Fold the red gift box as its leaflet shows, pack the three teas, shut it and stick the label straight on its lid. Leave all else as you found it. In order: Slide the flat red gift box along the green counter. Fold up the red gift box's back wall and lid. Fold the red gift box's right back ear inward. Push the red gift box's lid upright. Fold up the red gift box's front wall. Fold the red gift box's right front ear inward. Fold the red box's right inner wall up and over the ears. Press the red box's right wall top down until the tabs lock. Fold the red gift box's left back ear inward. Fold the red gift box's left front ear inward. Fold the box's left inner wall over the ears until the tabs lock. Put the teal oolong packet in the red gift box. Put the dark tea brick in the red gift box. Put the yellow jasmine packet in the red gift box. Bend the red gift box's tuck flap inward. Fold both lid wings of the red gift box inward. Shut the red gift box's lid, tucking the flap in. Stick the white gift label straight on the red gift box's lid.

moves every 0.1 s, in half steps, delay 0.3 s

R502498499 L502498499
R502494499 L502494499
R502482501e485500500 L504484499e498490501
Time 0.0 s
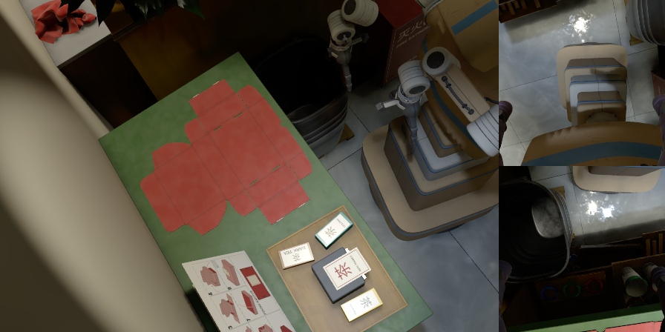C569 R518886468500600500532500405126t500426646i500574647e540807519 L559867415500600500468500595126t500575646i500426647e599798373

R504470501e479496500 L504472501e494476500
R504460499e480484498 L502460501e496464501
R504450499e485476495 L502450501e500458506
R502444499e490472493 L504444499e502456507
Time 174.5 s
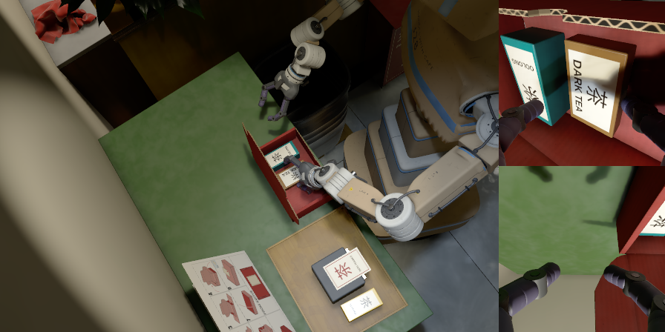C569 R460886436439571465549499413040t500472646i500528646e525858512 L478909391450579536541557429072t500545646i500456647e546822332

L517400477479500488500e489408488
L517406477478500486500e486408498
L509446487e492450504
Le494488508
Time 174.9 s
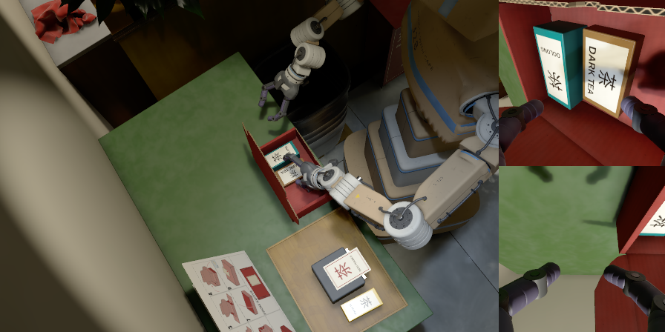C569 R460886436439571465549499413040t500472646i500528646e525858512 L479900390447574541538564433072t500545646i500456647e550821326

Re500498500
hold
hold
hold
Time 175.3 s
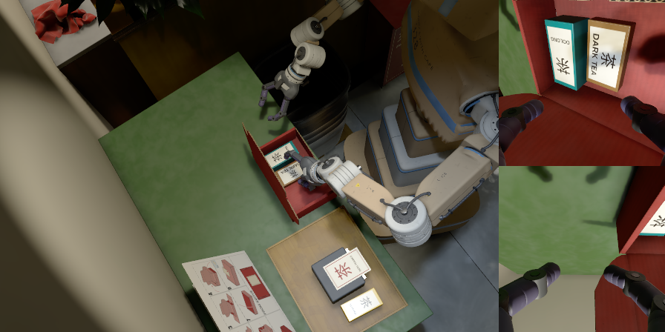C569 R460886436439571465549499413040t500472646i500528646e525858511 L480890387450580535541557428072t500545646i500456647e549809326

hold
hold
L502498504
hold
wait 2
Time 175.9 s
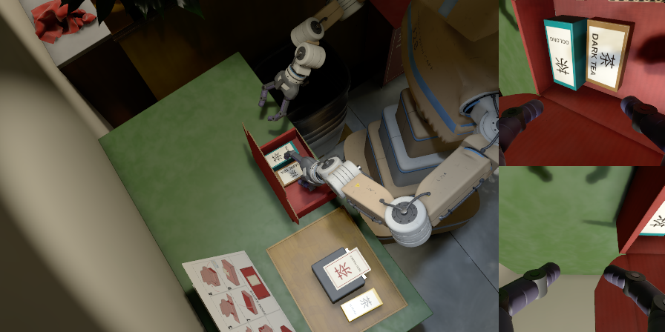C569 R460886436439571465549499413040t500472646i500528646e525859511 L480890387451580535541556428072t500545646i500456647e549809326

L520494480505480488500t500512500i500488500
L538492459509458477500t500524500i500476500
L544492451512450471500t500522501i500475500
L543492450512448468500
Re497500500 L541494451510448469500t500507499e512480489
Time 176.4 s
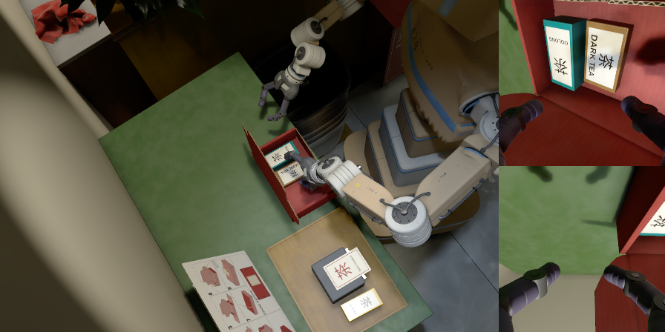C569 R460886436439571465549499413040t500472646i500528646e525859511 L481890387451580534543556429073t500545646i500456647e550809325

L543494450512446471500t500504499
L543492450512448471500t500502500
L543492450513450469500
L543494450512450468500t500499500
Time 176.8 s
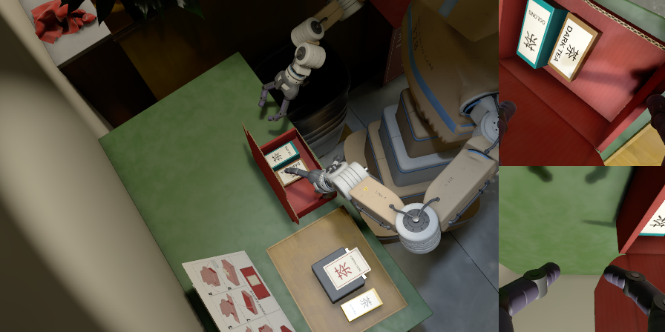C569 R460886436439571465549499413040t500472646i500528646e525859511 L490889376458588524576548457123t500569647i500429647e554806321

L541494448510448469500
L541494451510448469500
L540492450512450471500e518492489
L531490439511456475500e518490491
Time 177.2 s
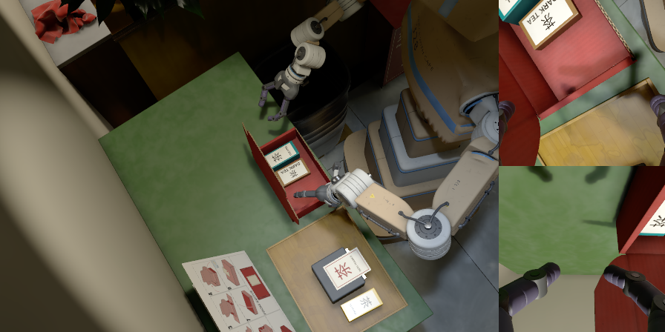C569 R460886436439571465549499413040t500472646i500528646e525859511 L500889362472594519596528500126t500572646i500429647e559804317

L518488426507464480500
L497486408503480487500
L478480390
L470478380
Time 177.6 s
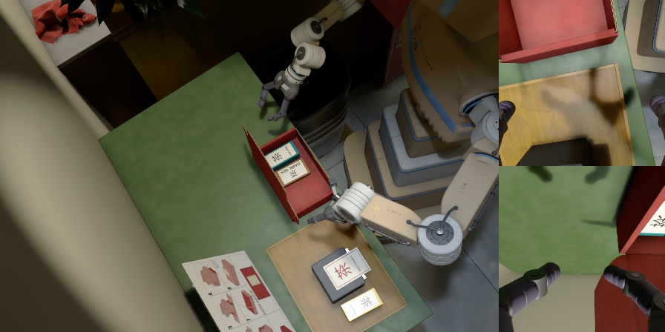C569 R460886436439571465549499413040t500472646i500528646e525859511 L508887350486597519593506537126t500571646i500429647e564802313

L475480381
L505494389497504500500
L541512399e505504494
L569524404497506503500e531508482
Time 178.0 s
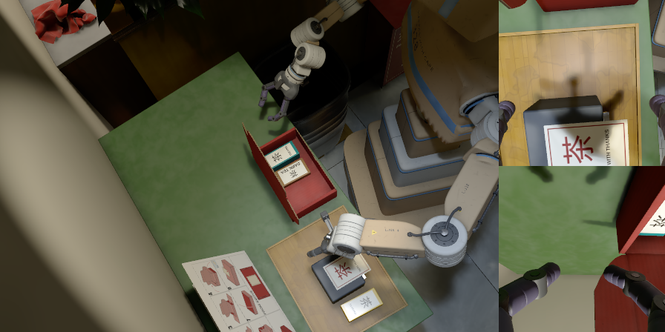C569 R460886436439571465549499413040t500472646i500528646e525860511 L505884327490597521589500545126t500571646i500429647e565801313

L581532408499506502500
L580546418497504500500
L571556429
L542536460498502499500
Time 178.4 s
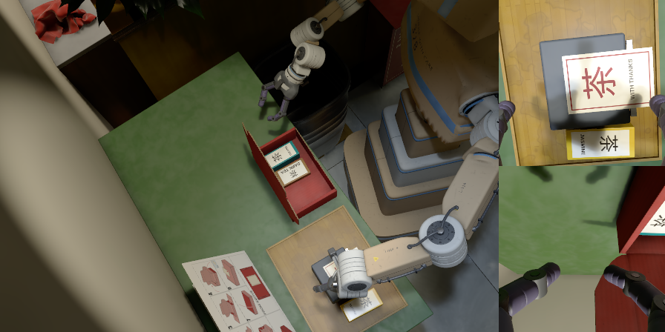C569 R460886436439571465549499413040t500472646i500528646e525859511 L511887303490597521590500543126t500571646i500429647e567801312

L515510489
hold
hold
hold
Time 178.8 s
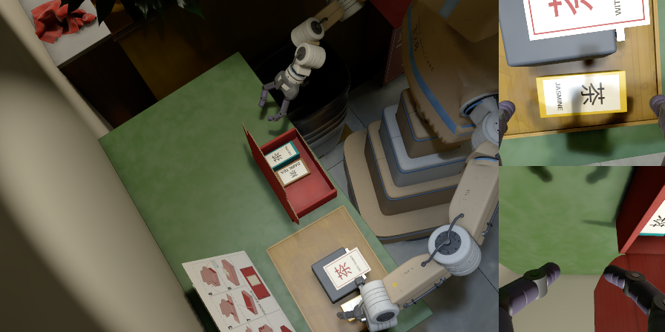C569 R460886436439571465549499413040t500472646i500528646e525859511 L525897288490597521591500541126t500571646i500429647e571807309

hold
L502518504
L499540507
L499544507
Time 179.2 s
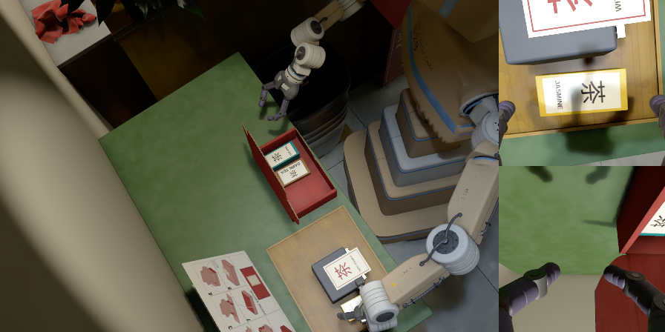C569 R460886436439571465549499413040t500472646i500528646e525859511 L525897288491597520591500540126t500571646i500429647e570807310

L502540507
L503530505
L503522503499500502500
L502510504
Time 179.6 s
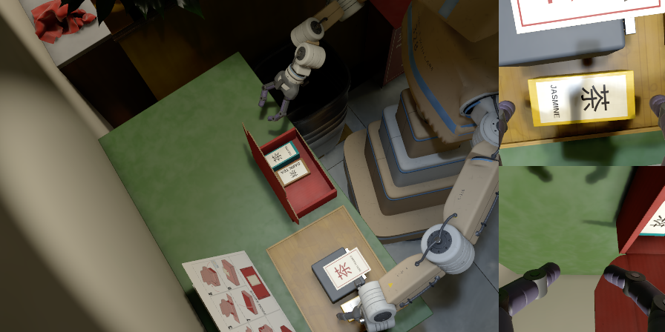C569 R460886436439571465549499413040t500472646i500528646e525859511 L525903289491597520591500540126t500571646i500429647e568812311

hold
hold
hold
hold
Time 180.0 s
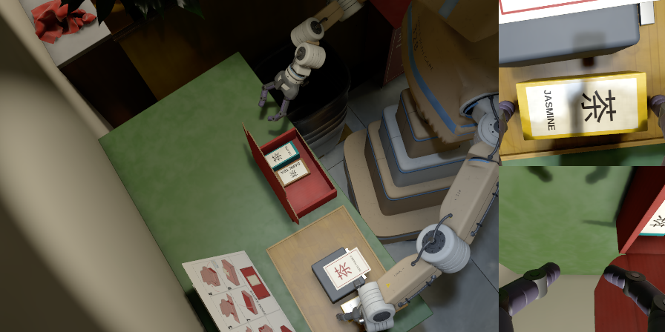C569 R460886436439571465549499413040t500472646i500528646e525859511 L525910289491597520592500540126t500571646i500429647e567816312

hold
hold
L503494505
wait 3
Lt500488500i500511500
hold
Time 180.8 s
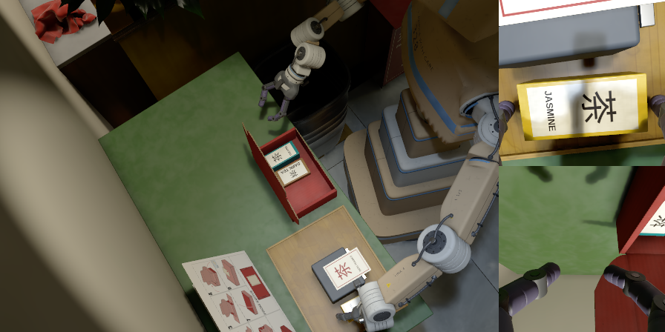C569 R460886436439571465549499413040t500472646i500528646e525859511 L524910289491598520591501540126t500571646i500429647e567815312

Lt500490500i500510500
Lt500502500i500501500
Lt500500502i500506502
Lt500495502i500512503
L503482503
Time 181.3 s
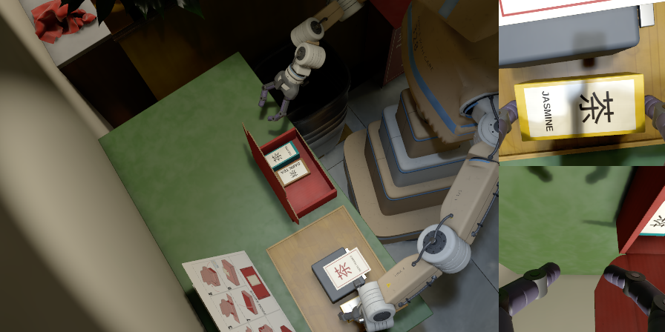C569 R460886436439571465549499413040t500472646i500528646e525859511 L524910289491598520591500540107t500561646i500438647e567816312

L505460504t500490501i500513501
L505434504
L505410504
L502400507
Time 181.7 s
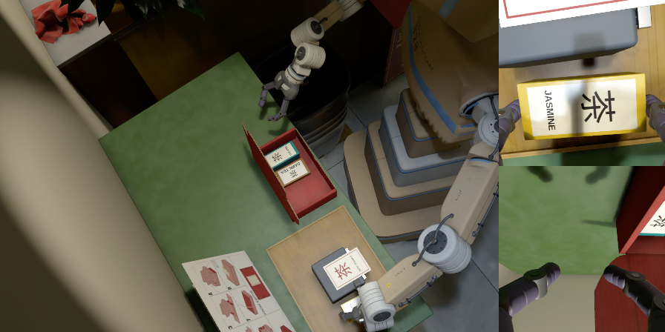C569 R460886436439571465549499413040t500472646i500528646e525859511 L525908289491598520592500540106t500562647i500440648e568815311

L498400512
L480420530
L451454561501498498500
L430484585501496498500
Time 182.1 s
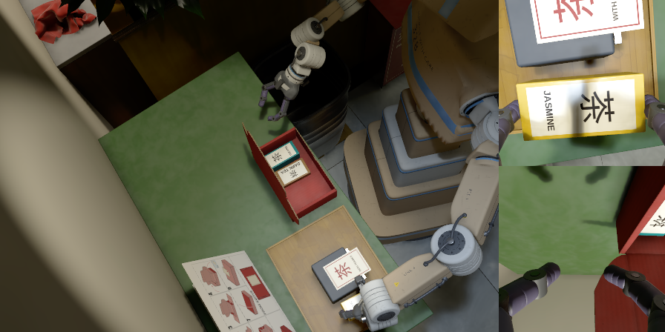C569 R460886436439571465549499413040t500472646i500528646e525859511 L524892289490598520591501540105t500561647i500440648e572805309

L420496597500494500500
L429500602
L451504608502496501500e472504518
L485508610e497508500
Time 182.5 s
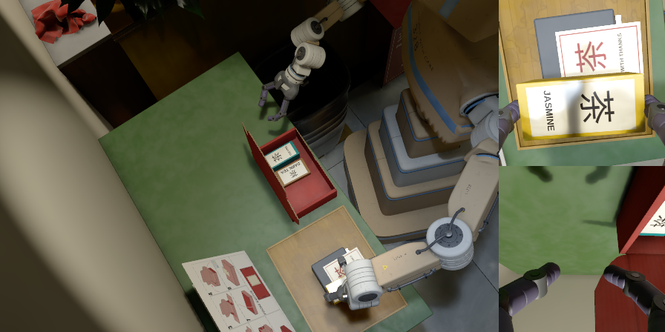C569 R460886436439571465549499413040t500472646i500528646e525859511 L512882302490598520591500542105t500561647i500440647e568800311

L515512618e515510489
L531514621
L536516625
L513512621
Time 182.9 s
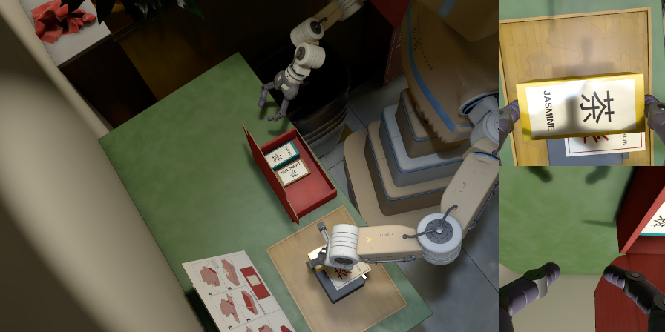C569 R460886436439571465549499413040t500472646i500528646e525859511 L504884325490598519590500545105t500561647i500440647e563801314

L478508612
L448504611
L432502608e413504578
L429502602e420500592
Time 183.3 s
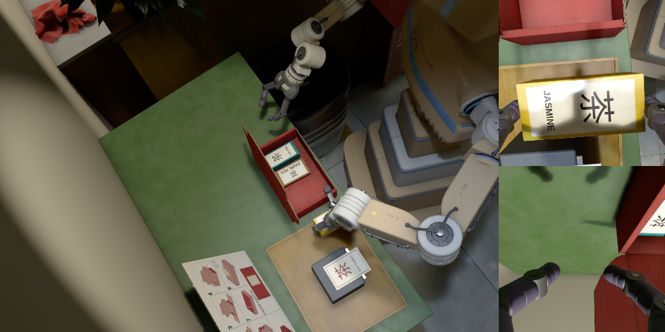C569 R460886436439571465549499413040t500472646i500528646e525859511 L507887351489598519589501545105t500561647i500440647e563804314

L426500605e420502600
L446498582e443504583
L475498539
hold
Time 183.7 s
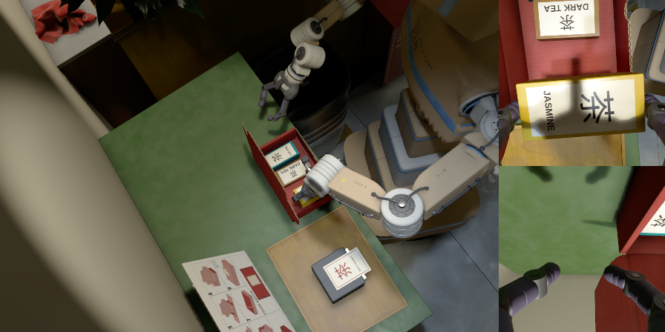C569 R460886436439571465549499413040t500472646i500528646e525859511 L492889374490597520590500544105t500561647i500440647e545805330

hold
hold
L503496500
hold
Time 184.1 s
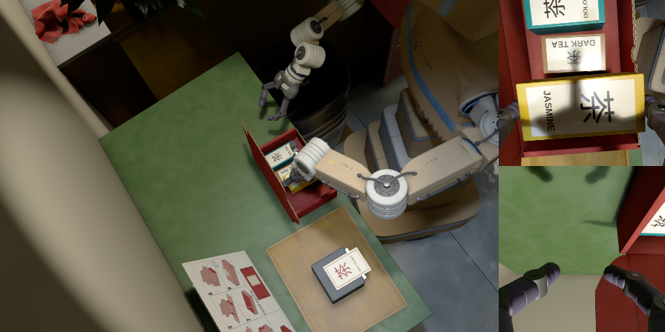C569 R460886436439571465549499413040t500472646i500528646e525860511 L487889382490597520590500544105t500561647i500440647e538805341

L504496498
hold
hold
hold
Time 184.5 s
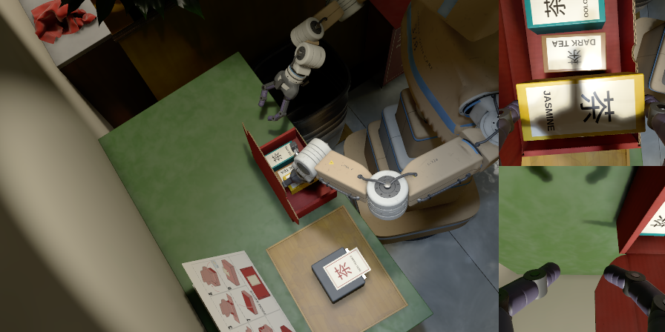C569 R460886436439571465549499413040t500472646i500528646e525860511 L487889381490597520590500544105t500561647i500440647e538805340

L500518494
L498538487
L499544486
L500540487
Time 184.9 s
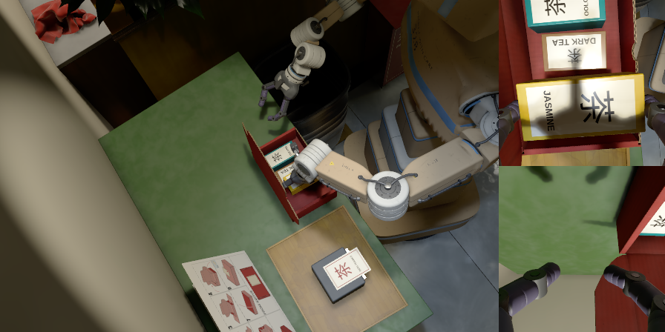C569 R460886436439571465549499413040t500472646i500528646e525860511 L487889381489597520590501544105t500561647i500440647e539805340

L502540494
L503538500
L503536500
L504534501
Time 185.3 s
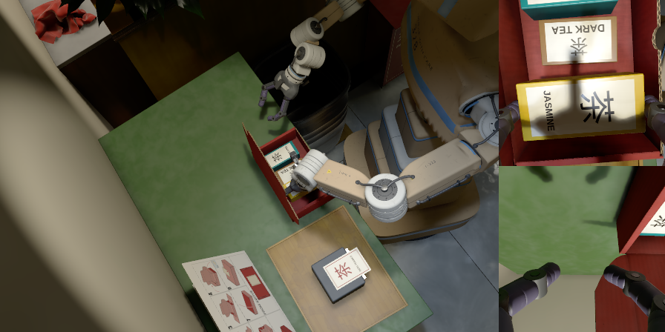C569 R460886436439571465549499413040t500472646i500528646e525860511 L486899378490597520590500544105t500561647i500440647e538811341

L503528503
L503524503
L502510501
hold
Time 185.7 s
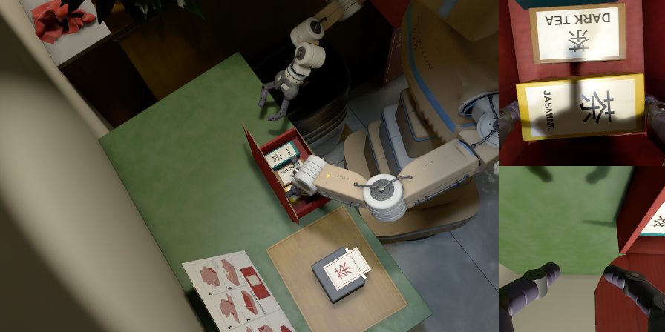C569 R460886436439571465549499413040t500472646i500528646e525860511 L486908378490597520590500544105t500561647i500440647e538816342

hold
Lt500495500i500510501
Lt500498500i500503500
Lt500501500i500499500
Lt500503500i500497500
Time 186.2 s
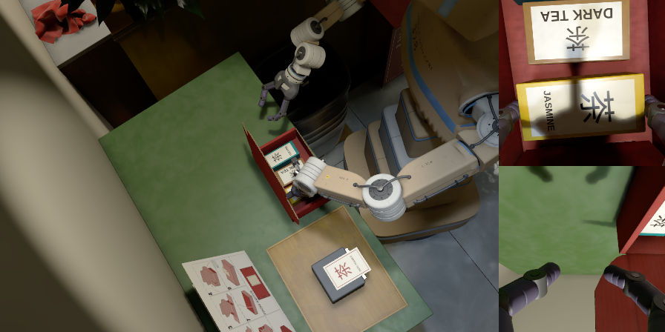C569 R460886436439571465549499413040t500472646i500528646e525860511 L486910378490597520590500544105t500561647i500440647e538819343

Li500497501
hold
Lt500502500i500499500
Li500499499
hold
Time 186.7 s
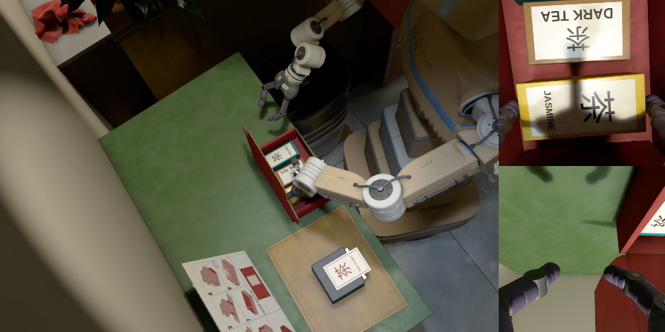C569 R460886436439571465549499413040t500472646i500528646e525860511 L486910378490597520590500544113t500565646i500436648e538819343

L504498501
Li500499500
Li500499500
hold
R505498504497498500500t500504500i500495500 L502494501
R511498518490490502500 L502478501
R520500532485480505500t500504500i500495500 L503460503e496472499
R524500539481474507500t500504500i500495500 L505450504
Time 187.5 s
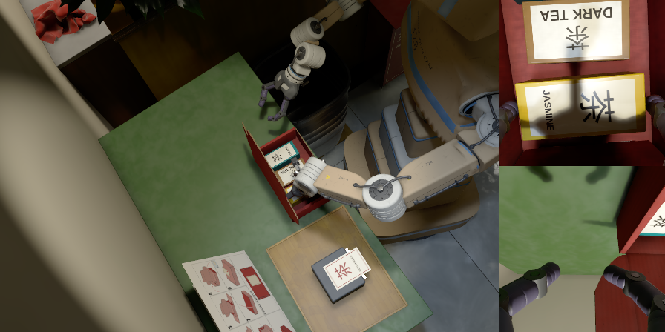C569 R460886436439571465549499413040t500472646i500528646e525860511 L486910378490597520590500544116t500567646i500434647e538819343

R526502540479474506500t500500501i500499500 L508444506
R526502540479474506500t500508498i500487496 L520434514
R523500535479474506500t500502500i500498500 L527426520
R515498523486484504500t500510497i500487496 L521450515
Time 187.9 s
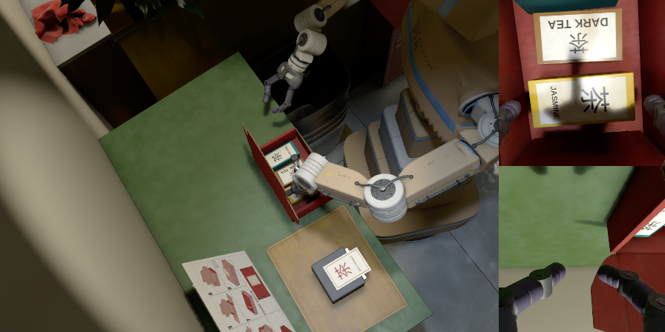C569 R464886441442565451559492420029t500477646i500523646e529862524 L486904378489597520590501544116t500567646i500434647e538814341

Rt500498501i500504502 L510480506
hold
hold
hold
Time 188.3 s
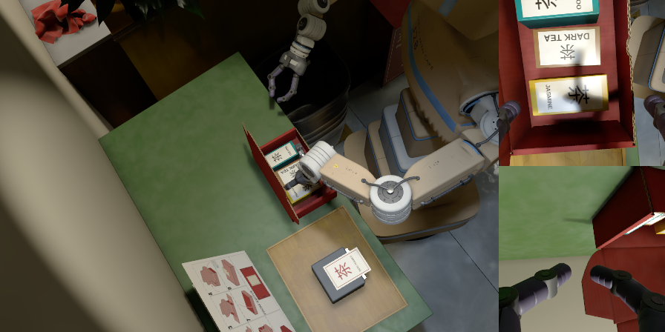C569 R468887448449555434572485432013t500484644i500513644e536863538 L490891381489597520589501545116t500566646i500434647e540807338

hold
R506496500
L504498501
R504498498
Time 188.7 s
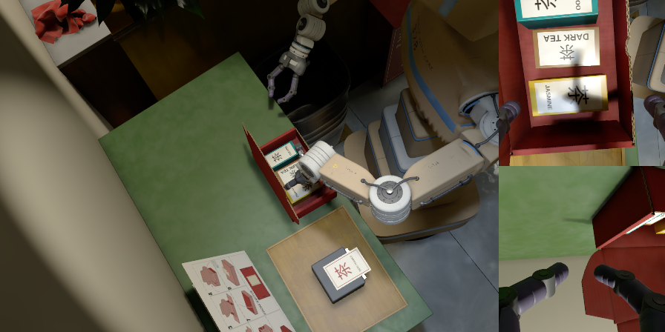C569 R468887448449555434572485432023t500479646i500519647e536863538 L490891381490597520590500544116t500566646i500434647e540807338

hold
hold
R503496500
R508498509495494503500 L512486505504508501500t500489500i500510500
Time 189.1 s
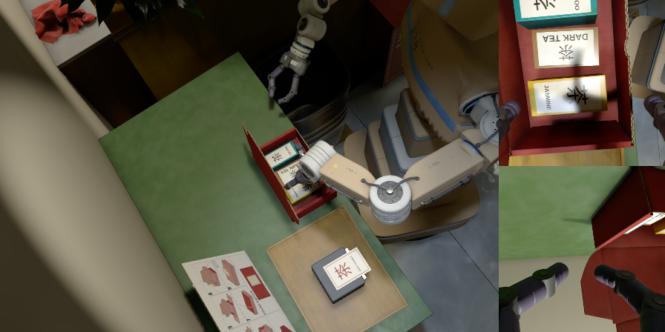C569 R468887447449556434572485432023t500479646i500519647e536863538 L490891381490597520590500544116t500566646i500434647e540807338

R518500526485480505500 L531462516516526506500t500488500i500511500
R528502542478470507500 L546442523525540508500t500490499i500511499
R531502547475468508500 L550436527528544508500t500495500i500511500
R529504546475468508500 L550436527529546509500t500496500i500512500e533482458
R528504545475468508500 L550436527530546507500t500496500i500512500
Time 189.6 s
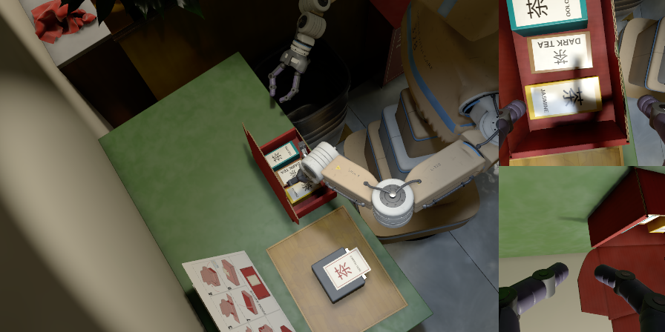C569 R470887449453551428576483438024t500479646i500519647e538863542 L492888383490596526593500536100t500558647i500442647e542806334

R521502537478474507500 L542448522525538505500t500494500i500512500
R513498519 L522472511514520502500t500492500i500512500
R505496504497496500500 Lt500491500i500512500
L503498500t500492500i500512500
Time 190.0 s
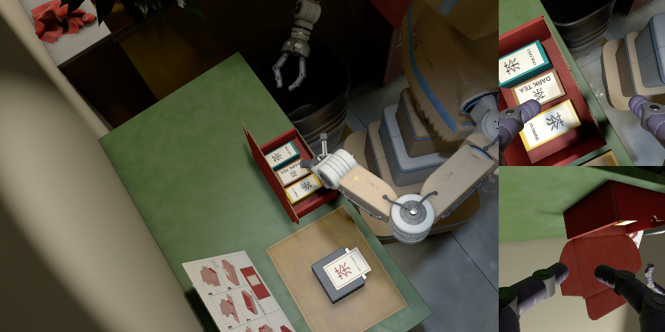C569 R476888459470535411590479461024t500479646i500520647e544859552 L503874389496588547600503505080t500551646i500455647e550803325

Lt500492500i500512500
R504498498 Lt500489500i500511500
Lt500488500i500505500
Lt500488500i500504500 B501500501
